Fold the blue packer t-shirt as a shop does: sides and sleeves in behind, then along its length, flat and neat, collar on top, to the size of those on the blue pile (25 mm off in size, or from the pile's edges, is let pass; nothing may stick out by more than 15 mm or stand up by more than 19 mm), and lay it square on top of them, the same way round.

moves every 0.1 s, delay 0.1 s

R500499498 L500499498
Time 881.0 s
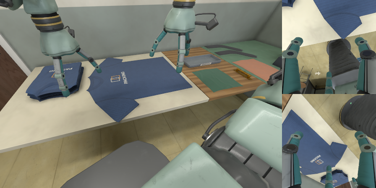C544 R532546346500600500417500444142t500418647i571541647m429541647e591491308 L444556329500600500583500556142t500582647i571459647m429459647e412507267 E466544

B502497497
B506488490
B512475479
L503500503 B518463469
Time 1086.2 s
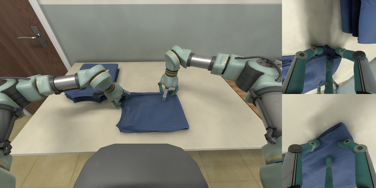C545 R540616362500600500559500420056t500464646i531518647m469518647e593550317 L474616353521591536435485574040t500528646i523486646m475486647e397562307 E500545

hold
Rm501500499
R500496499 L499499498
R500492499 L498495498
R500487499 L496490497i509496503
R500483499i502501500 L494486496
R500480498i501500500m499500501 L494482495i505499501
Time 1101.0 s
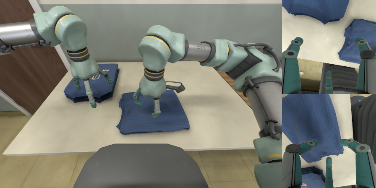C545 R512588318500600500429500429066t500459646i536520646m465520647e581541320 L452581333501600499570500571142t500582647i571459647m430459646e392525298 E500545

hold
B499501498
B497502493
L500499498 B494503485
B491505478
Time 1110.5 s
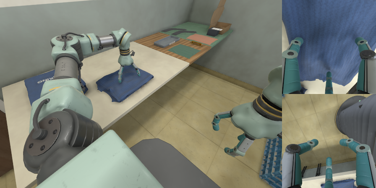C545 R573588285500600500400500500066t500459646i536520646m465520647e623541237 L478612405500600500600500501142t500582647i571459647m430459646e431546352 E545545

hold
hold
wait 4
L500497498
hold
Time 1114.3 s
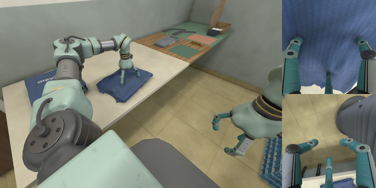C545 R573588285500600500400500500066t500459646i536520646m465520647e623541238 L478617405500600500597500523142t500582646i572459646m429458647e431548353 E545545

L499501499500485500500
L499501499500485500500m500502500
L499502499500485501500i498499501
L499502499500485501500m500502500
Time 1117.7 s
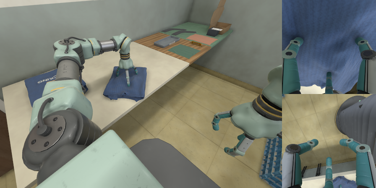C545 R573588286500600500400500500066t500459646i536520646m465520647e623541238 L478617405501600500576499565142t500582646i571459646m429459647e431549353 E545545

L501502497500491501500t500499501
L501501496500489500500i498500501
L502501496500487500500
L503502495500486500500t500498501
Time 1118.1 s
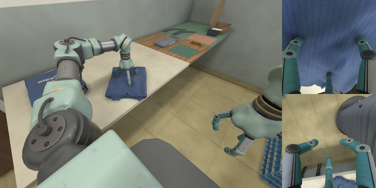C545 R573588286500600500400500500066t500459646i536520646m465520647e623541238 L479617405500600500569499573142t500582647i571459646m429460647e431549353 E545545

L503502495499485501500i498500501m501502500
L503502494499485501500i498500502
L503501494499484501500m501501500
L504502494500484500500m500501500
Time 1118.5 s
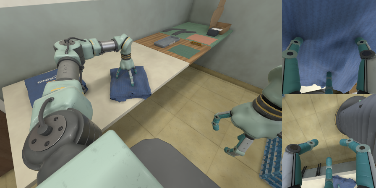C545 R573588286500600500400500500066t500459646i536520646m465520647e623541238 L480617404500600500557500582142t500582647i571459647m430460647e431550353 E545545

L504502494499485500500
L504502494499486500500m499501500
L505501493499487500500
L505501493499489500500i496500500m499500500
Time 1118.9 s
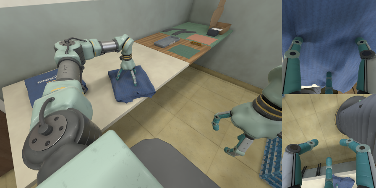C545 R573588286500600500400500500066t500459646i536520646m465520647e623541238 L482617402500600500541500591142t500582647i572459647m430460647e431550353 E545545

L505502492499490500500
L506502492499491500500
L506502491500491500500
L507501491500491500500
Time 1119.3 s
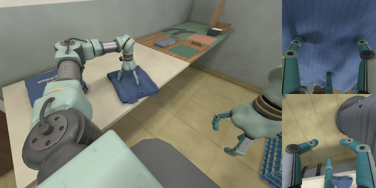C545 R573588285500600500400500500066t500459646i536520646m465520647e623541238 L483617401501600500531500595142t500582647i571459647m429459647e431550353 E545545

L507501491499491500500
L508501491499491500500
L508502490499491500500m499500501
L508502490499491501500
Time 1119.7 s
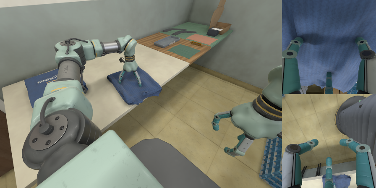C545 R573588285500600500400500500066t500459646i536520646m465520647e623541238 L486617398501600500521500598142t500582647i571459646m429460647e432550353 E545545

L508501490499491501500m499500500
L509501490499491500500
L509502490499492500500t500497500
L508502490500492500500i498499501
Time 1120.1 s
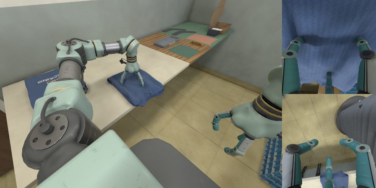C545 R573588285500600500400500500066t500459646i536520646m465520647e623541238 L489617395500600500509500600142t500582647i570459646m429459647e433550354 E545545

L507501491500493500500
L506501492499494500500i498500501
L504501493499496500500t500498501i498500501m500499499
L503502494499497500500
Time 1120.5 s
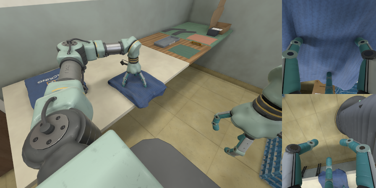C545 R573588285500600500400500500066t500459646i536520646m465520647e623541238 L491617393500600500502500600142t500581646i571458647m429459647e433551354 E545545

L502502495500498500500
Li498501501
Lm499500500
hold
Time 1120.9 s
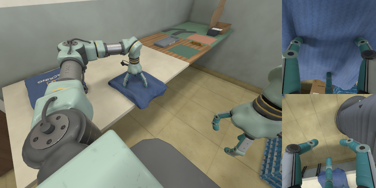C545 R573588285500600500400500500066t500459646i536520646m465520647e623541238 L492617392500600500499500600142t500582646i571458647m429459646e433551354 E545545

Lt500498502
hold
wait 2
R499500500500501501500t500496500i504502500m496502500
R497501502501503501500t500487500i511507500m489507500
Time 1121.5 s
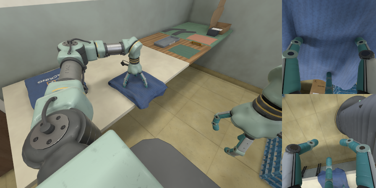C545 R573588286500600500400500500066t500459646i536520646m465520647e623541238 L493617392500600500499500600142t500582647i571459647m429459646e433551354 E545545

R494501503502504502500t500479500i518510500m482510500 L500501498t500498500i497501501
R493502505502505503500t500477500i522513500m478513500
R491502506502507504500t500474500i523514500m476514500
R490503507502508504500t500480500i518511500m481511499
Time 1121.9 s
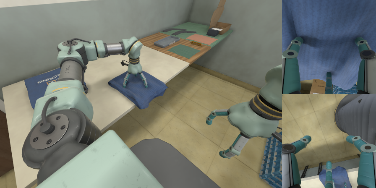C545 R571589288496600502400496506120t500432647i559534647m441534648e623544239 L493617392500600500499500600142t500582647i571459647m429459646e433551354 E545545

R488504508503509505500t500489500i512507499m488507499 Lt500499501m500500501
R486505509504510505500t500495500
R485507511505512506500t500496500 Li497500501
R483507512505513507500t500498500 Lm500501500
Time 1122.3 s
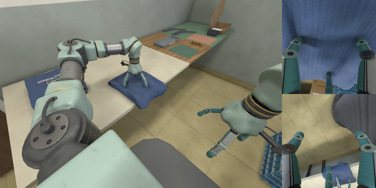C545 R567590291492599506402491516142t500419647i570541647m429541647e622548241 L493617392500600500499500600142t500582647i571459647m429459647e433551354 E545545

R482508513505514508500
R482508514505514508500 Lt500499500
R482508514505513508500
R482508514505512509500 Lm500500499
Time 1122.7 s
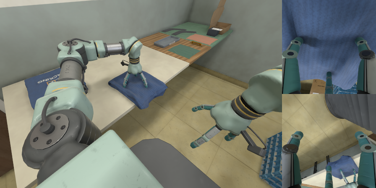C545 R560593296484598514407480532142t500418647i571541646m429541647e620556244 L493617392501600500499500600142t500582647i571459647m429459647e433551354 E545545

R483509513506510511500
R483510513507508512500
R484511513507506513500
R484511514507505513500
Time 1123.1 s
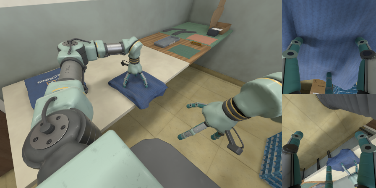C545 R554597302474594523415466541142t500418647i571541646m429541647e618567245 L493617392500600500499500600142t500582646i571459647m429459646e433551354 E545545

R484511514508505514500
R484511513508506514500
R484512513508506513500
R484512513507506513500 Lm500500501
